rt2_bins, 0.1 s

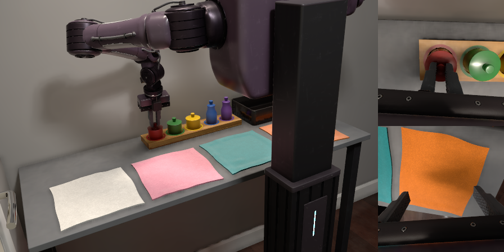R 260 -342 154, 0 5 -100, 22 -97 -5, 110. L 484 182 87, 21 -2 -98, -8 -100 0, 15. Base. Camera -757 625 646, 83 -39 -41, -45 -89 -7

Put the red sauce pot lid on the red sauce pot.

0 128 128 128 128 128 128 0 128 128 128 128 128 128 182 128 128 128
